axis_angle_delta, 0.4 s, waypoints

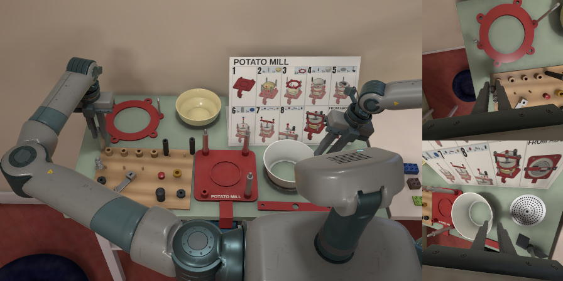R 528 -114 109, 0 31 -95, 1 -95 -31, 26. L 597 585 93, 0 0 -100, 2 -100 0, 18. Base. Camera -299 214 1131, 65 1 -76, 3 -100 1

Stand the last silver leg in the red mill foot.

right position: 0.0 0.0 0.0
left position: -0.1 -0.2 1.6; rotation: -0.20 0.25 -0.95 0.2; gripper: 0.8
base: 0.0 0.0 0.0
